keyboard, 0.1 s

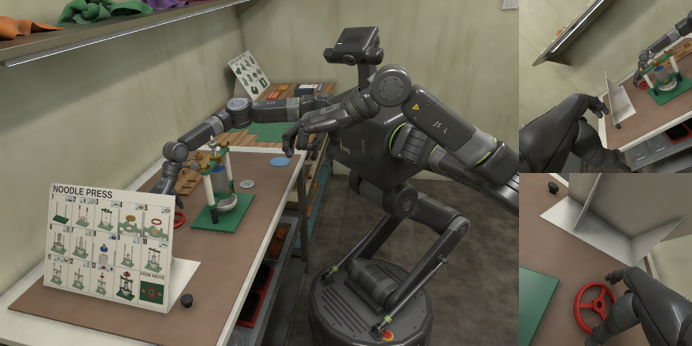R -386 695 1025, 0 100 0, -54 1 -84, 96, tips 15 -12 123, 24 106 124, 6 106 125, -10 40 66, -22 39 59. L 73 352 701, -29 96 7, 93 30 -24, 66, tips 15 -6 124, 24 -87 125, 7 -88 125, -10 -41 66, -21 -39 60. Base. Camera 736, -5 48 88, 99 10 0

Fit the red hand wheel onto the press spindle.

R> f6 L> x1
